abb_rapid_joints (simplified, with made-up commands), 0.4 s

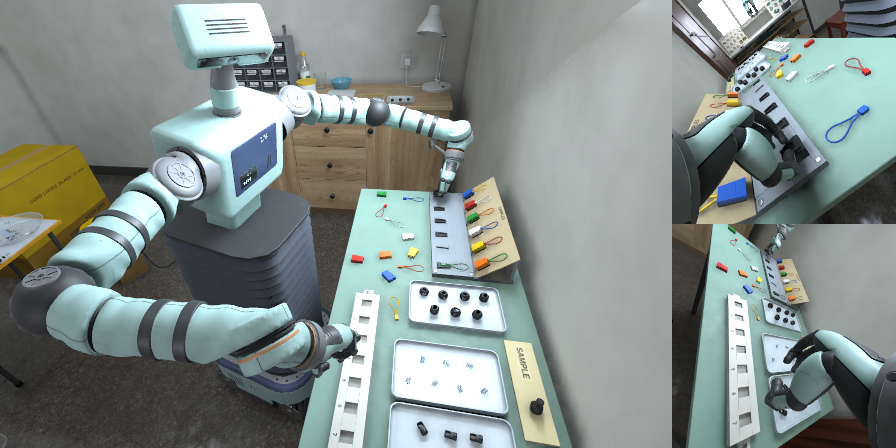R joints 53 90 -44 96 139 -69 -30, 502 -360 163, 1 0 -100, 50 87 1, 15, tips 14 20 91, 14 59 91, 5 36 62. L joints 57 63 -48 53 150 -101 -50, 526 394 35, -19 -6 -98, -23 97 -1, 5, tips 15 -25 90, 16 -49 92, 5 -36 57. Torso joints 204. Base. Camera 659 -618 688, -37 69 -62, 90 42 -6
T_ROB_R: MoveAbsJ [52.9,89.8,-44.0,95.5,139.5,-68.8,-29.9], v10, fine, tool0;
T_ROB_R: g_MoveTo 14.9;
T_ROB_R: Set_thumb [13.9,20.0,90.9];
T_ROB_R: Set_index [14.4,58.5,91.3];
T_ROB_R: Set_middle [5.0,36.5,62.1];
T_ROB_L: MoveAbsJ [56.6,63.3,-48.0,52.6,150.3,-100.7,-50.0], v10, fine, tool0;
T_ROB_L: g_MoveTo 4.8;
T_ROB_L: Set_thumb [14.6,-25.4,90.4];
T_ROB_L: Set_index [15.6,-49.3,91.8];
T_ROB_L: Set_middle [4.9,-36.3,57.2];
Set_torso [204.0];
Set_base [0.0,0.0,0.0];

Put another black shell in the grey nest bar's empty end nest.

T_ROB_R: MoveAbsJ [52.9,89.9,-44.0,95.6,139.5,-68.8,-30.0], v10, fine, tool0;
T_ROB_R: g_MoveTo 15.1;
T_ROB_R: Set_thumb [13.9,19.4,90.9];
T_ROB_R: Set_middle [5.0,36.5,62.2];
T_ROB_L: MoveAbsJ [56.5,59.5,-45.0,48.0,147.7,-105.1,-48.9], v50, fine, tool0;
T_ROB_L: g_MoveTo 0.0;
T_ROB_L: Set_thumb [14.5,-28.8,89.0];
T_ROB_L: Set_index [16.1,-46.0,90.3];
T_ROB_L: Set_middle [4.9,-36.3,57.1];
Set_base [0.1,0.2,0.0];
